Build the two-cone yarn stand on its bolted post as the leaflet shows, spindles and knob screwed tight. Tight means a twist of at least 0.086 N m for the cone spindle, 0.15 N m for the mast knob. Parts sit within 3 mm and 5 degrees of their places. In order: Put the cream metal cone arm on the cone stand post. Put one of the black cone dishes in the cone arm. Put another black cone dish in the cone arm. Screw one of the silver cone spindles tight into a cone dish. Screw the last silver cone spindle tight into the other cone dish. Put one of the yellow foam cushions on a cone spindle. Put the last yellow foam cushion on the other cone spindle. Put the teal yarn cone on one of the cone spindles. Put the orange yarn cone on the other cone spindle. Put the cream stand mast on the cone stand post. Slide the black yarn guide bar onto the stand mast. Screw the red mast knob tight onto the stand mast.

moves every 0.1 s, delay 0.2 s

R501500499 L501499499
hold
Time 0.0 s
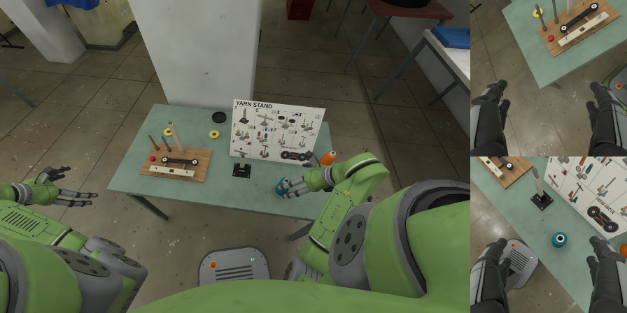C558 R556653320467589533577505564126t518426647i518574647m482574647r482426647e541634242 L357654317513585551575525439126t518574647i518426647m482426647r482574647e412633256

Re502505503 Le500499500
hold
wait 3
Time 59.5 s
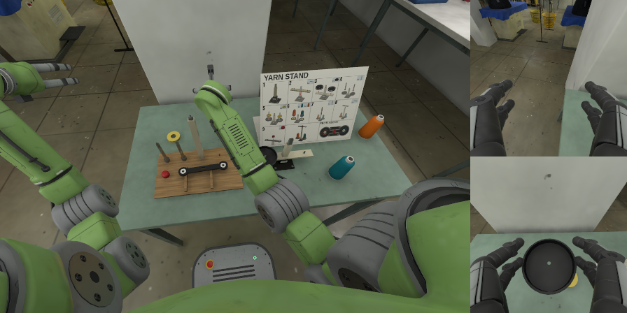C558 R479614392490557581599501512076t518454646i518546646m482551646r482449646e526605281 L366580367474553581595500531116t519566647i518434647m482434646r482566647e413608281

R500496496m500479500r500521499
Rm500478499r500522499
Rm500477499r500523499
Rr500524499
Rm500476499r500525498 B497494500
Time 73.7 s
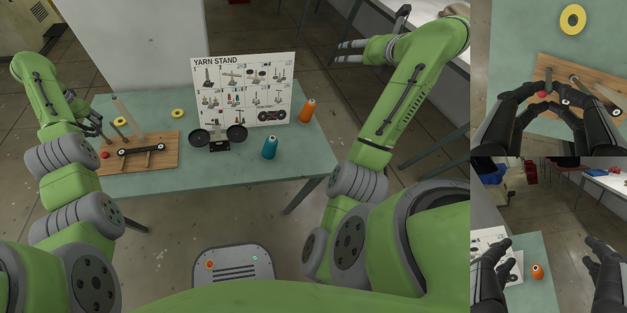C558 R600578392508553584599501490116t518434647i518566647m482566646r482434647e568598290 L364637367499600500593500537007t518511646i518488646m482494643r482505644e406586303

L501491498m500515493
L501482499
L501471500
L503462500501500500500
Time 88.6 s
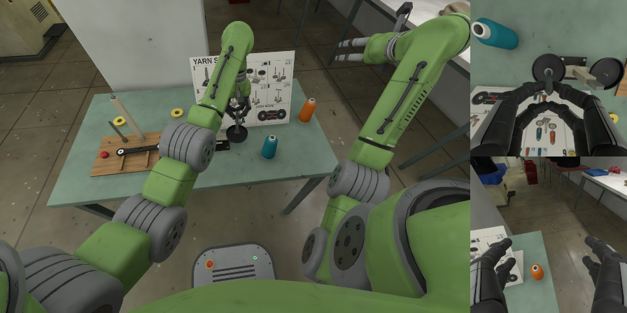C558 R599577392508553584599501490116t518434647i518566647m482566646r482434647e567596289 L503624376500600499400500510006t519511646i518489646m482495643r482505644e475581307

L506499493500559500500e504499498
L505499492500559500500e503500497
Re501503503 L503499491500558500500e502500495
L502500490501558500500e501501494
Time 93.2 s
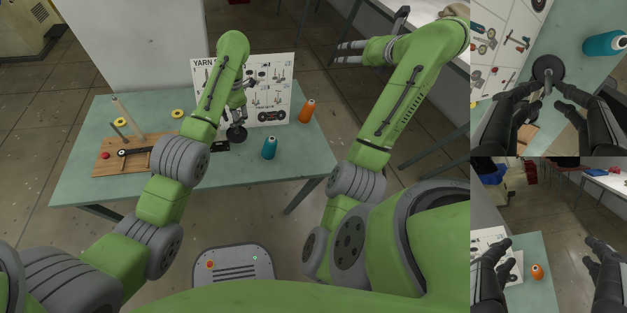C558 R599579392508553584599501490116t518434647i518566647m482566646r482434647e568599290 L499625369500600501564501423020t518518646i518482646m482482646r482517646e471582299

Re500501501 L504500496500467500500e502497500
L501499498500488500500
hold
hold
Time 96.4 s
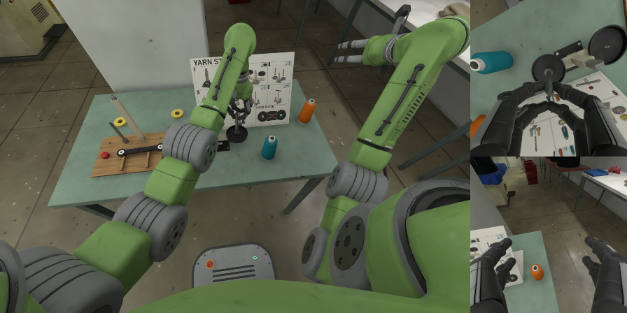C558 R599578392508553584599501490116t518434647i518566647m482566646r482434647e567598289 L505625376500600500415501552006t518511645i518489645m482495643r482505643e476583307

L503499491500558500500
L502499490500559500500
L500500490500559500500
L498499490500558500500
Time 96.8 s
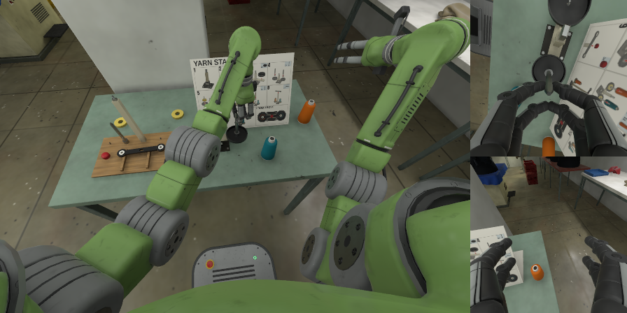C558 R599579392508553584599501490116t518434647i518566647m482566646r482434647e567598289 L507625373500600499475501597006t518511645i518489645m482495643r482505643e477584306

L496499490500558500500
L495499491500559500500
L493499492500558500500
L492499494500554500500
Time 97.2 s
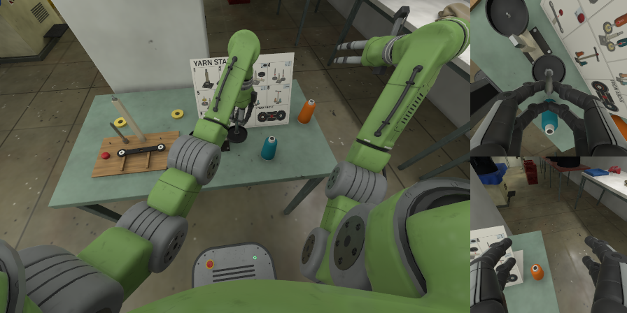C558 R599579392508553584599501490116t518434647i518566647m482566646r482434647e567598289 L506625369499600500568500573006t518511645i518489645m482495643r482505643e476590303

L494499496500534500500t501480490i499528484
Li499528484
Li499528484
L499499499500500500500i499528484
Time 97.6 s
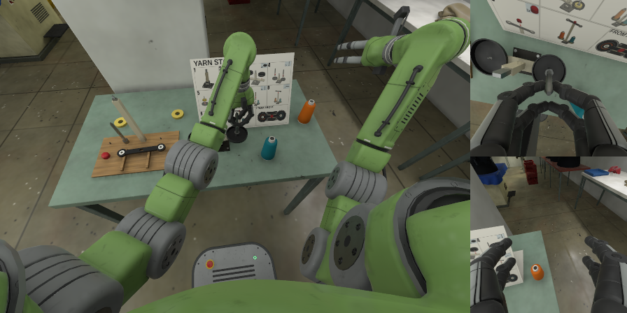C558 R599579392508553584599501490116t518434647i518566647m482566646r482434647e567598290 L504625368500600501595500530006t519511645i518489645m482495643r482505643e475591301

Lt500481490i499528484
Li499528484
Lt500485493i499522489m500516491r500484491
Lt500495498i500508497m500506498r500494498
L499499498500499500500t500501500i500499500m500499500r500501500
Lt500501500i500499500m500499500r500501500e500494501
L500499499500498500500t500501500i500498500m500499500r500501500
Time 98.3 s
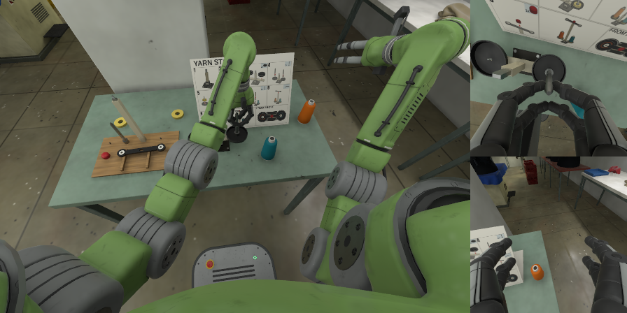C558 R599579392508553584599501490116t518434647i518566647m482566646r482434647e567598290 L504625368500600500595500530008t519512646i518488646m482494644r482506644e475591301

L501499500500490500500t500501500i500498500m500498500r500502500
L502499500500479500500t500502500i500497500m500498500r500502500
L504499501500464500500t500502499
L505499503500451500500i500499500
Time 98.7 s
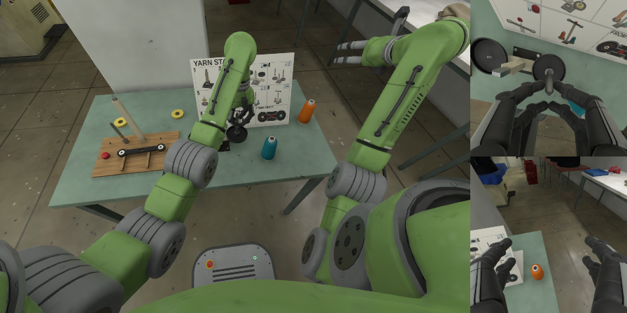C558 R599579392508553584599501490116t518434647i518566647m482566646r482434647e567598290 L504625368499600500593501537012t519514646i518486646m482492644r482508644e475590302

L504499505500445500500t500501500i500499500m500496501r500504501
L503499506501445500500t500501501i500499500m500494502r500506502
L501499507501445500500t500501501i500498500m500493502r500507502
L499499507501444500500r500505502
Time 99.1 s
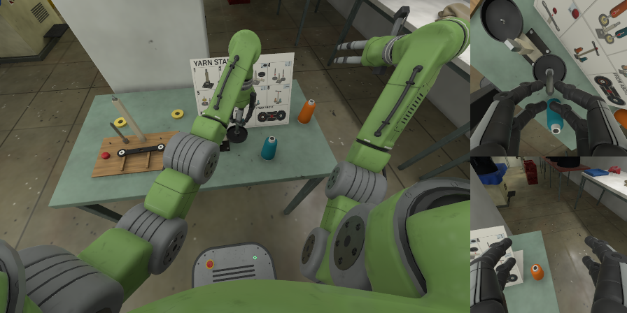C558 R599579392508553584599501490116t518434647i518566647m482566646r482434647e567598290 L506625370499600499541501591017t519516646i518484646m482489644r482511644e476583303

L498498507501444500500t500501500m500497501r500503501e500489506
L496499507500445499500m500498501r500502501e499496507
L495499506500444499500e498499506
L493499505500444500500e498499504
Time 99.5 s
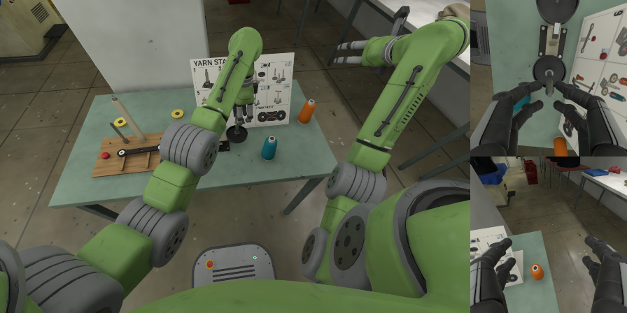C558 R599579392508553584599501490116t518434647i518566647m482566646r482434647e567599290 L506625374499600500459500591019t519518646i518482646m482483646r482517646e476578305

L491499503500444500500e497500503
L491499501500444500500e496502501
L491499499500444500500e496501500
L491499498500444500500e496501498
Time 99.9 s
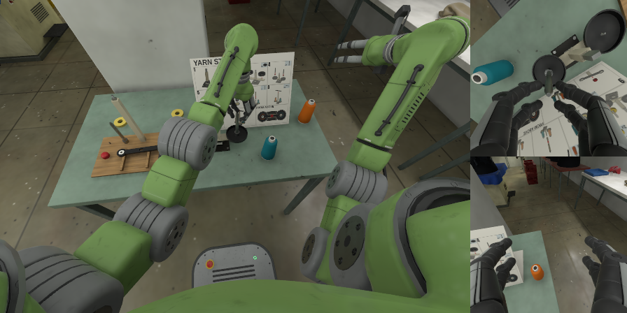C558 R599578392508553584599501490116t518434647i518566647m482566646r482434647e568598290 L504625376500600499405501530020t519518646i518482646m482483647r482517647e475578306

L490499497500444500500e496503497
L491500495500445500500e496504496
L493499493500445500500e496504495
L494499492500444500500e497504495
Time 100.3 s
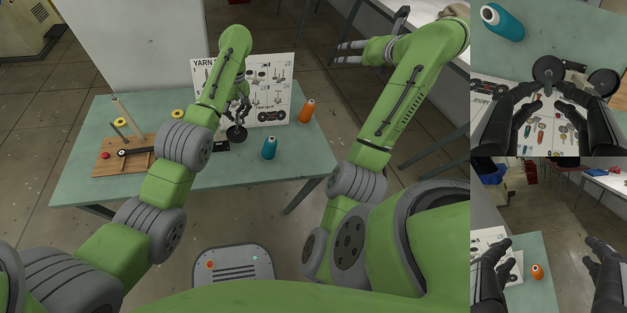C558 R599579392508553584599501490116t518434647i518566647m482566646r482434647e567598290 L500625376501600500414501449020t519518646i518482646m482483647r482517647e472579305

L495499491500444500500e498504495
L497499490500444500500e498504495
L499500490500444500500e499503495
L501500490500444500500e500502495
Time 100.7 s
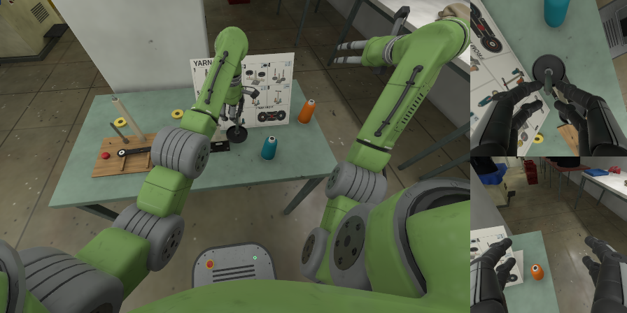C558 R599579392508553584599501490116t518434647i518566647m482566646r482434647e567599289 L498625373500600501480501402020t519518646i518482646m482483647r482517647e471582302

L502499490500444500500e501502496
Re500501501 L504499491500444500500e502499496
L505499493500444500500e503497498
L506500495500448500500e503500501
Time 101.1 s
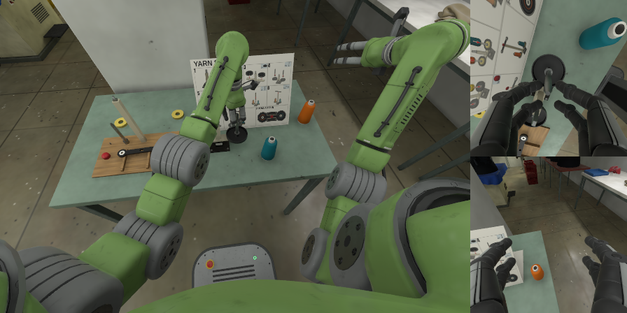C558 R599579392508553584599501490116t518434647i518566647m482566646r482434647e567599289 L499626370500600501551501414020t519518646i518482646m482483647r482517647e471583299

L504500497500468500500
L501499498500488500500
hold
hold
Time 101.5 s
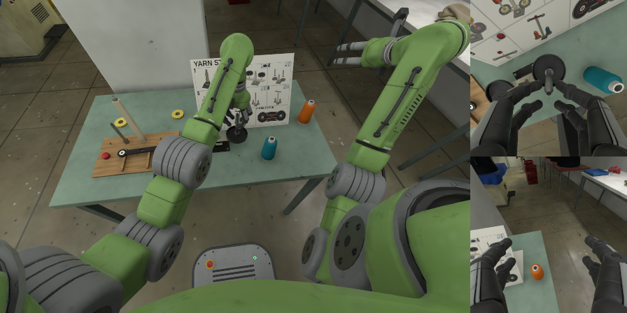C558 R599579392508553584599501490116t518434647i518566647m482566646r482434647e567599290 L501626368499600500594501467020t519518646i518482646m482483647r482517647e472582298

Lt500498500i500502500m500503500r500497500
Lt500496500i500504500m500505500r500495500
Lm500505500r500495500
Lt500496501i500504501m500505500r500495500
Lt500496501i500504501m500504500r500496500
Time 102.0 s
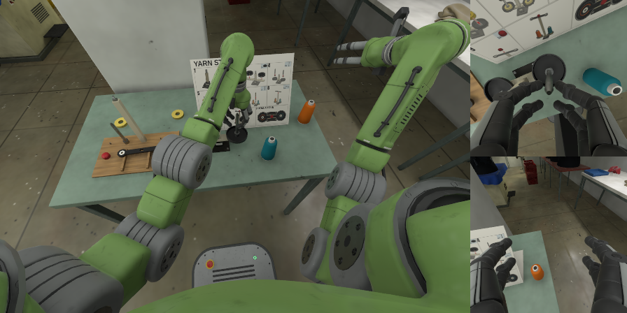C558 R599579392508553584599501490116t518434647i518566647m482566646r482434647e568599290 L501626368499600500595501469016t519516646i518484646m482485647r482515647e472582298

Lt500496500i500505500
Lt500494497i500509496m500509496r500491496
Lt499488493i500518491m500517491r500483491
L498499499500504500500i500516492m500514493r500486493
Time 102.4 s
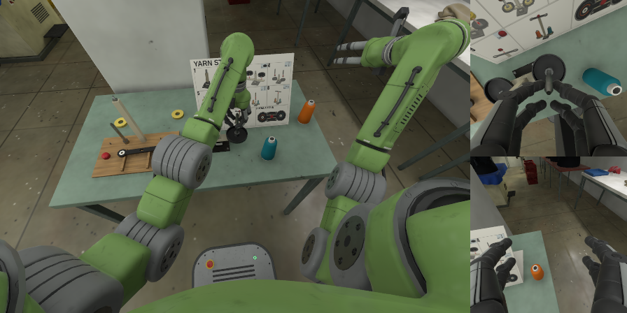C558 R599579392508553584599501490116t518434647i518566647m482566646r482434647e567599290 L501626368499600501595501469010t519513648i518487647m482490647r482510647e472582298

L495499500500524499500t500489495
L493499502500546499500t500487494i500518491m500515493r500485493
L493499504500556500500t500485494i500520490m500517492r500483492
L494498506500558500500
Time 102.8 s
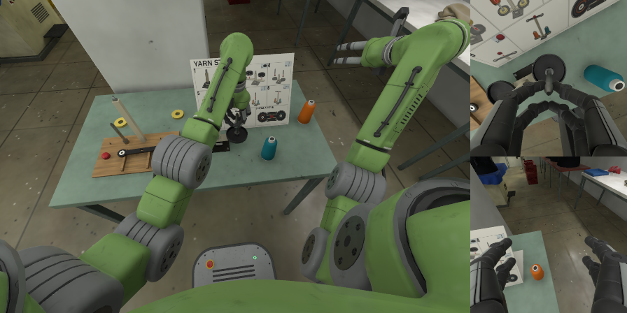C558 R599579392508553584599501490116t518434647i518566647m482566646r482434647e567599290 L500626368500600500589501455007t518512646i518489646m482494644r482506644e472583298

L495498507500558500500m500516492e499502509
L497498507501557500500t500487494i500519491m500515492r500485492e500498508
L500499507501558500500t500488495i500517493m500513494r500487494e501496508
L502499507500558500500t500489495i500515493m500512494r500488494e502495509
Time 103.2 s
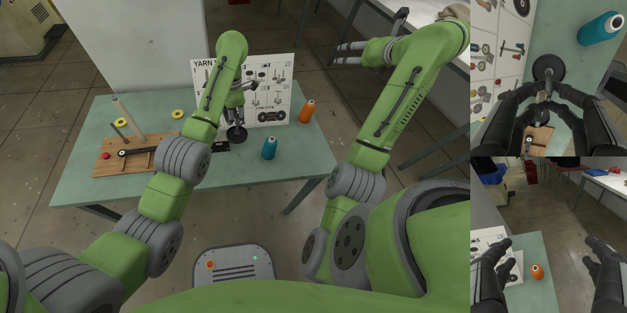C558 R599579392508553584599501490116t518434647i518566647m482566646r482434647e568599290 L498626371500600500514500401007t518511646i518489646m482495645r482505645e472585302

L503498506500558500500t500490496i500515494m500511495r500489495e503494508
L505498505500558499500i500514494m500510495r500490495
L506499504500558499500t500491496i499513494
L507499503501558500500m500509496r500491496
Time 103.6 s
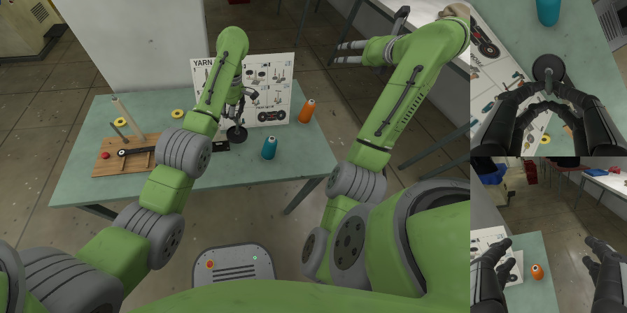C558 R599579392508553584599501490116t518434647i518566647m482566646r482434647e568599290 L499625375500600500442500419007t519511647i518488646m482495645r482506645e472583304

L508498501501558500500i499512495m500508496r500492496e505500506
L508499499500558500500t500492496i499512495e505497504
L507499497500558500500i499512495e505498502
L507499495500557500500t500491496m500509496r500491496e504499500
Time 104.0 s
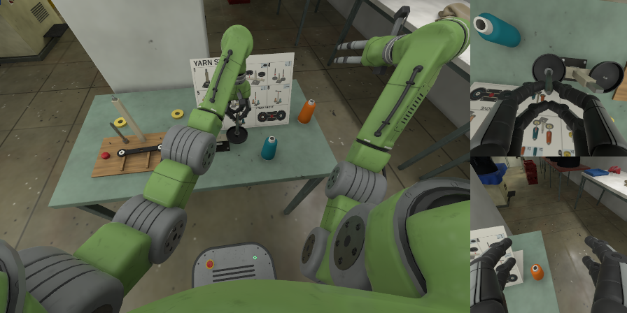C558 R599579392508553584599501490116t518434647i518566647m482566646r482434647e568599290 L502626376500600500400500492008t519512647i518488646m482494645r482506645e475584307

L506499493500558500500t500490496i499514494m500510495r500490495e504499498
L505499492500558500500t500489495i499515493m500512494r500488494
L503499491500558500500i499516493
L502499490500558500500
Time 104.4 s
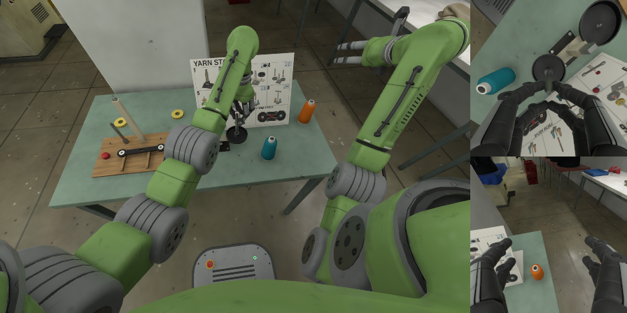C558 R599579392508553584599501490116t518434647i518566647m482566646r482434647e567599289 L506626375500600499438500578007t519511646i518488646m482494645r482506645e477585306

L500499489500557500500i499516493
L498500489500557500500i499516493
L496499490500558500500i499516493
L494499491500558500500i499516493
